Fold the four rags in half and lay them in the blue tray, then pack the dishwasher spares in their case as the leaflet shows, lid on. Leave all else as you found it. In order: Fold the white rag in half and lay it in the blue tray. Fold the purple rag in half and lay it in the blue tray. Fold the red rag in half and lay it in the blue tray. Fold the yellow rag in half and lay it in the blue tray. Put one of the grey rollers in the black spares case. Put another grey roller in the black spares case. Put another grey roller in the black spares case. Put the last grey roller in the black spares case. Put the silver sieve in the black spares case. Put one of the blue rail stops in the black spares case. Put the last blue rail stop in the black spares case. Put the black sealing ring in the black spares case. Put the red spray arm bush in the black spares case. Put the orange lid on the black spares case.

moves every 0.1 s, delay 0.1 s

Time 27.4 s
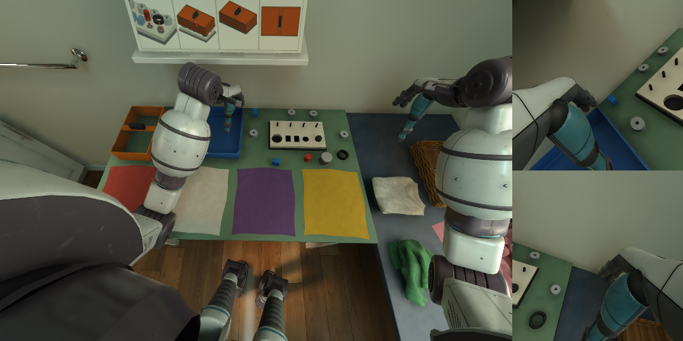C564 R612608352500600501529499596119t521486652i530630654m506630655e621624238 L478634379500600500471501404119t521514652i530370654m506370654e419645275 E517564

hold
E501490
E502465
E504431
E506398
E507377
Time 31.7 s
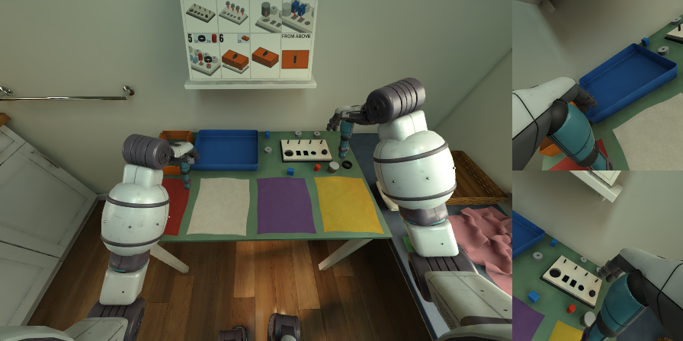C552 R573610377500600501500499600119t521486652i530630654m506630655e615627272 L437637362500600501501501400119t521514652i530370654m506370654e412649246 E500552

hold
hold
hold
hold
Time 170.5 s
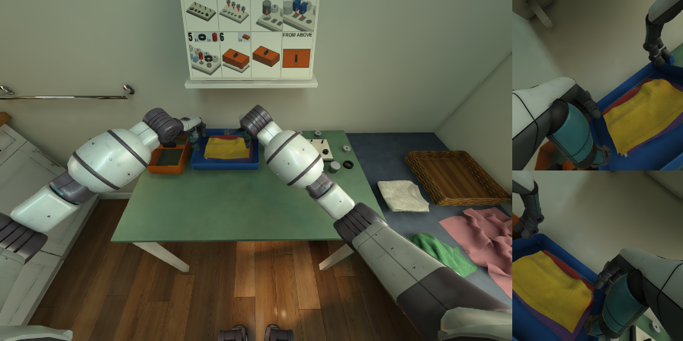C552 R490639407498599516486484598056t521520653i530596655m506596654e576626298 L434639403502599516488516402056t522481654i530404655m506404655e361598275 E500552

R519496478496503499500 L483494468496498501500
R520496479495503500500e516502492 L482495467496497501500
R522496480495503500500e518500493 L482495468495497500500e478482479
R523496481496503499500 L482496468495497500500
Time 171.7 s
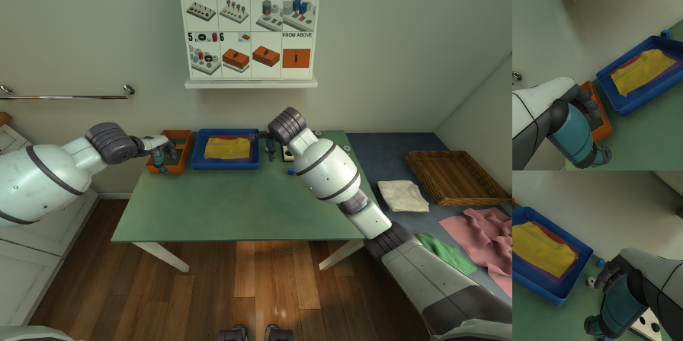C552 R516635385499600502498498600056t521520653i530596655m506596654e595629286 L412634366500600502499502400056t522481654i530404655m506404655e338577248 E500552

R510499494 L492499488
R506499496499501500500 L494498492499499500500
L497500495
hold
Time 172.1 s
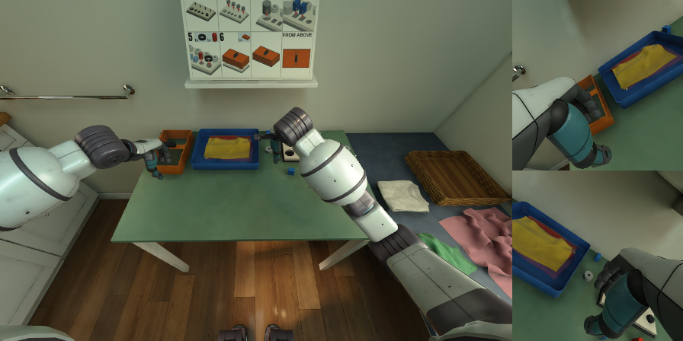C552 R519634383500600500499500600056t521520653i530596655m506596654e597629284 L410633362500600501501501400056t522481654i530404655m506404655e336573245 E500552

R501500500
hold
hold
hold
R499501504
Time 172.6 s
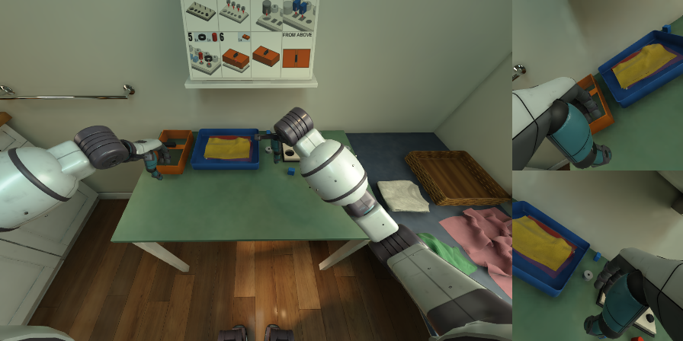C552 R520634383500600500499500600056t521520653i530596655m506596654e597629284 L410633361500600500501500400056t522481654i530404655m506404655e336573245 E500552

R498503509
R498504515
R497505520
R496507525e493494513
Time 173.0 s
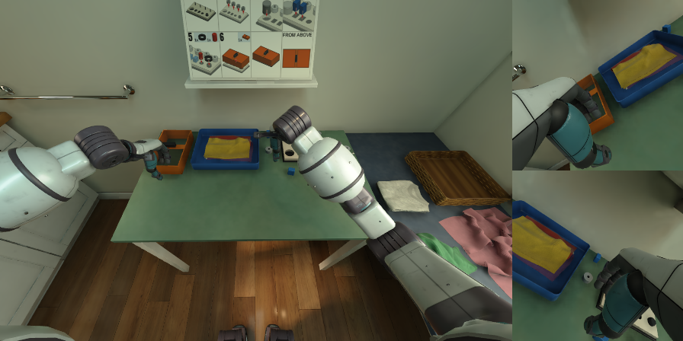C552 R519636388500600500499500600056t521520653i530596655m506596654e595628287 L410633361500600500501500400056t522481654i530404655m506404655e336573245 E500552

R496510528
R497510530
R496511530
R496512530
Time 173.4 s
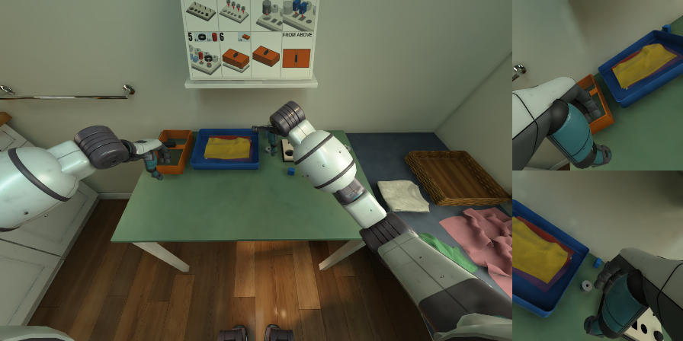C552 R517640400500600500499500600056t521520653i530596655m506596654e590625293 L410633361500600500501500400056t522481654i530404655m506404655e336573245 E500552

R496514529
R497516528
R497517527
R498518523
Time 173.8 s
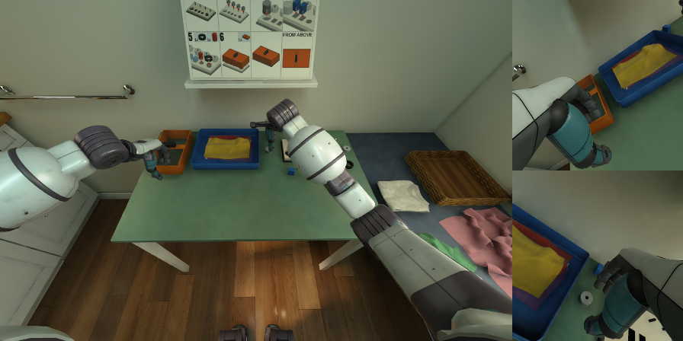C552 R516646412500600499499501600056t521520653i530596655m506596654e584624298 L410633361500600500501500400056t522481654i530404655m506404655e336573245 E500552

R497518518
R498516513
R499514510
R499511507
